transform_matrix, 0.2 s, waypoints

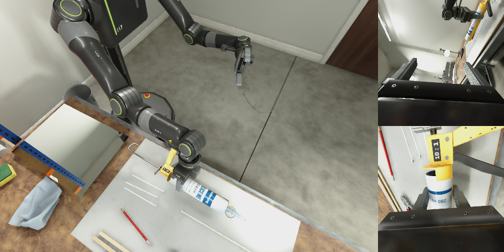R 680 -444 861, 1 -31 -95, 4 95 -31, 50. L 686 20 1020, 35 -93 13, -2 -15 -99, 105. Camera 818 -630 1612, -27 46 -85, 87 50 -1
right matrix: -0.999 0.043 0.007 0.680 0.039 0.950 -0.309 -0.444 -0.020 -0.308 -0.951 0.861; gripper: 0.050
left matrix: -0.937 -0.021 0.349 0.686 -0.342 -0.150 -0.928 0.020 0.072 -0.988 0.134 1.020; gripper: 0.105

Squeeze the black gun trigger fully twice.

right matrix: -0.999 0.043 0.004 0.679 0.040 0.951 -0.307 -0.444 -0.017 -0.306 -0.952 0.832; gripper: 0.010
left matrix: -0.937 -0.021 0.349 0.686 -0.342 -0.151 -0.927 0.021 0.072 -0.988 0.135 1.020
